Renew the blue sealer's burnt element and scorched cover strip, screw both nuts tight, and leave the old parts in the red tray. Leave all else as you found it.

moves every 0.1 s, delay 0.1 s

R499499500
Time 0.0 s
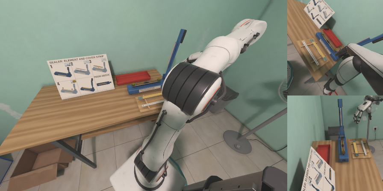C543 R571587381499600500433500574136t521485675i530648677m506649678r482650673l460647646e521537292

B495502500
B483508500
B470515500
B462519500
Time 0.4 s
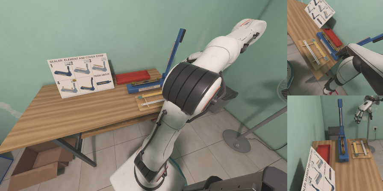C544 R571587381500600499433500574136t521485675i530648677m506649678r482650673l460647646e521537291

R500499497 B463518500
B473513500
B488505500
hold
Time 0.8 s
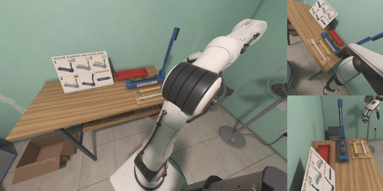C543 R571586381499600500433499574136t521484675i530648677m506649678r482650673l460647646e521537293

hold
hold
hold
hold
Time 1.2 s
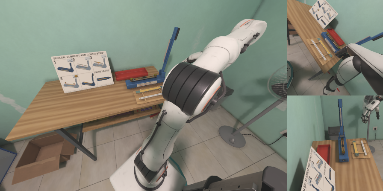C543 R571587381499600500433500574136t521484675i530648677m506649678r482650673l460647646e521537292

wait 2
Ri499500500m500491500r500498500
Ri496500500m500463493r500472500l501489505
Ri493500500m501429466r501427480l505450508
Ri493500499m503430436r503416438l510416479
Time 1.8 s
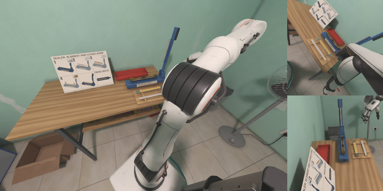C543 R571587381499600500433500574111t521484675i524648677m506585654r483588660l462607655e521537292

Rm503461446r503448428l509428439
Rm502489473r502485455l508470440
Rm500497490l500499467
Rm500499493r501500497l500501489
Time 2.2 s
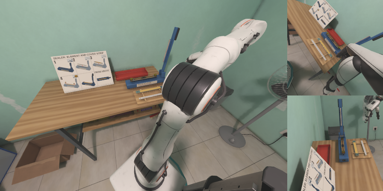C543 R571587381499600500433500574097t521484675i521643678m509562611r486556600l470556590e521537292

R497500501t500502501i500499500r500501494l500500494
R486500505501502497500t500508501i500493500
R473501511503504495500t500511501i500492499
R460500516504505492500t500513501i500492499
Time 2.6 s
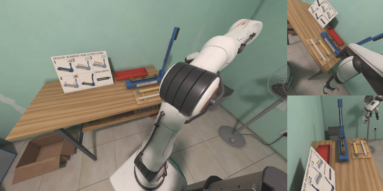C543 R566587384503600501435501576086t521491676i521635678m509562606r486557594l470556585e516536289

R453502519505507491500i500491500
R449501521506507490500i500488500
R449502521506507490500t500503498i500488500
R449502522507507490500t500509500i500489500
